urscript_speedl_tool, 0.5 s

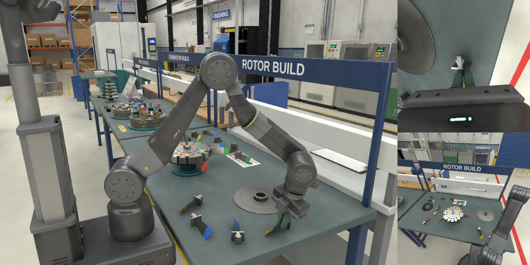R 257 573 822, -14 97 21, 51 25 -82, 5. Base. Camera 593, -1 29 96, 100 3 0

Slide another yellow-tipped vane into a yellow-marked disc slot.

speedl(in_tool([0.045, -0.133, -0.068, 0.01, -0.12, -0.53]), a=5)
rq_move(254)
set_base([0.000, 0.000, 0.000])
